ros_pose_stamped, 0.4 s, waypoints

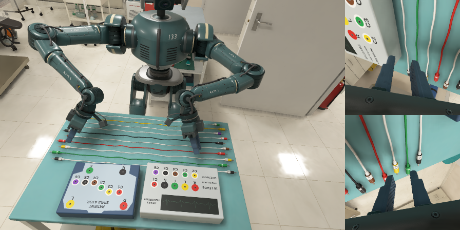R 513 -315 66, 33 -48 -81, 94 12 31, 25. L 543 193 92, 48 34 -81, -87 34 -37, 26. Base. Camera 981 55 708, -71 4 -71, -3 100 9
right_pose: {position: {x: 0.5135, y: -0.3151, z: 0.0662}, orientation: {x: 0.659, y: 0.686, z: -0.063, w: 0.301}}
right_gripper: {position: 0.0255}
left_pose: {position: {x: 0.5432, y: 0.1929, z: 0.0921}, orientation: {x: -0.574, y: 0.759, z: -0.008, w: 0.308}}
left_gripper: {position: 0.0257}
base: {forward: 0.0000, left: 0.0000, turn_left: 0.000}

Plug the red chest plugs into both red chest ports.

right_pose: {position: {x: 0.4347, y: -0.3287, z: 0.0489}, orientation: {x: 0.656, y: 0.652, z: -0.244, w: 0.290}}
left_pose: {position: {x: 0.4540, y: 0.2919, z: 0.0537}, orientation: {x: -0.631, y: 0.680, z: 0.218, w: 0.303}}
base: {forward: -0.0002, left: -0.0001, turn_left: 0.000}
